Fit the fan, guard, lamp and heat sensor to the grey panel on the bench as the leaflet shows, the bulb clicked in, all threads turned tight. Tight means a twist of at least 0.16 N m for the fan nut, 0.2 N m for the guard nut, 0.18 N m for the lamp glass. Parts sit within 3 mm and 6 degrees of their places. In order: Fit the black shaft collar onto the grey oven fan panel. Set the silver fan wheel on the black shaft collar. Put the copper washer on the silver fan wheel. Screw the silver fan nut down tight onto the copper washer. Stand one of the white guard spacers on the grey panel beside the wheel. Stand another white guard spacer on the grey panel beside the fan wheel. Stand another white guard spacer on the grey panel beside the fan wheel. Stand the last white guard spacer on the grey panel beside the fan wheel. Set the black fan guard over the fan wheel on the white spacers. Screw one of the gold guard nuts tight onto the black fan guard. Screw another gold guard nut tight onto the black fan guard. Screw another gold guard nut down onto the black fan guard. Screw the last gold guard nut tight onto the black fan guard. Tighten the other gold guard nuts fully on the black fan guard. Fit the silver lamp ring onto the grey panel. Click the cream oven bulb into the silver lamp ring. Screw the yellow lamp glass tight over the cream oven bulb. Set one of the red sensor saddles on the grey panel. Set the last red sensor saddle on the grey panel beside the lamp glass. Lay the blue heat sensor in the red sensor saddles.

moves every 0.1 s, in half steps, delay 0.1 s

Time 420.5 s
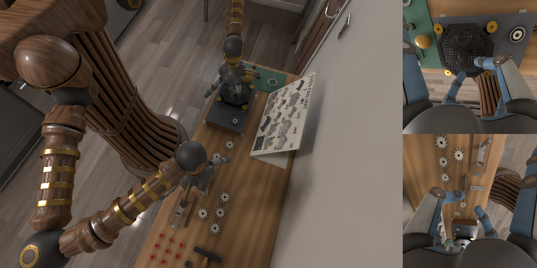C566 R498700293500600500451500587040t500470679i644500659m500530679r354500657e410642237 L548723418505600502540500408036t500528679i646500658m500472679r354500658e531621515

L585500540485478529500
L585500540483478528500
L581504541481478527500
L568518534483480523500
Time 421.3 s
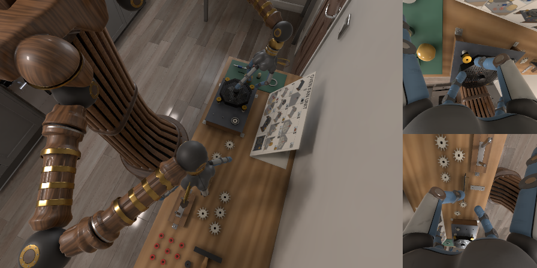C566 R498700293500600500451500587040t500470679i644500659m500530679r354500657e410642237 L574731430473594479562500422036t500528679i646500658m500472679r354500658e527639524

hold
hold
hold
L496512500
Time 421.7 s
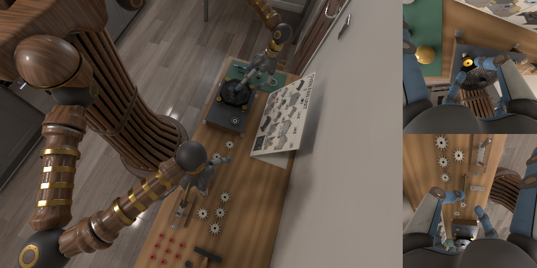C566 R498700293500600500451500587040t500470679i644500659m500530679r354500657e410642237 L574732430473594478562500422036t500528679i646500658m500472679r354500658e527642523

L496526500
L497526501
L499520502
L497512501
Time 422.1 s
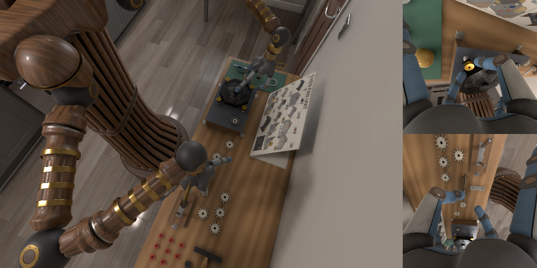C566 R498700293500600500451500587040t500470679i644500659m500530679r354500657e410642237 L574737430473594478562500422036t500528679i646500658m500472679r354500658e527644523

L497508501
hold
L497500501
Lt500498500m500502500
